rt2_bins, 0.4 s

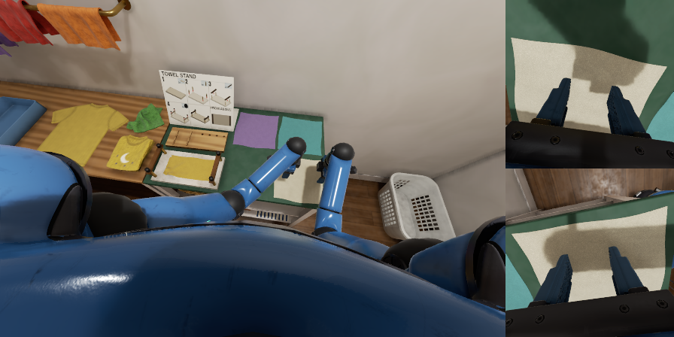R 463 -273 68, 3 0 -100, -100 1 -3, 51. L 465 -104 68, 2 0 -100, 100 -2 2, 51. Base. Head 8 64. Camera 91 8 824, 43 6 -90, 14 -99 0

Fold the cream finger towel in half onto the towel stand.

0 128 129 120 129 133 128 117 128 129 120 129 133 128 117 128 128 128 128 128
